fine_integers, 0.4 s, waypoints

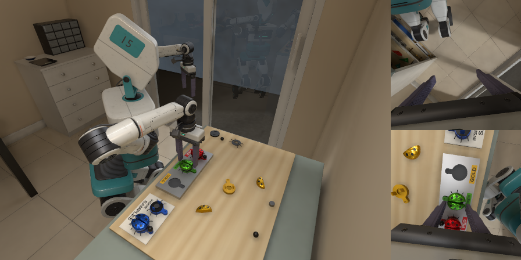R 193 -358 57, 0 0 -100, -55 83 0, 62. L 440 200 89, 0 0 -100, 0 100 0, 128. Base. Camera -49 -956 672, 34 74 -58, 91 -42 -1
19267,-35768,5737,-9084,30053,-14,6204,43988,20050,8872,1,-31411,2,12800,0,0,0

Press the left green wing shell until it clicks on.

19858,-35504,7458,-9076,30051,-31,2204,43987,20051,8875,-1,-31414,2,12800,0,5,-4
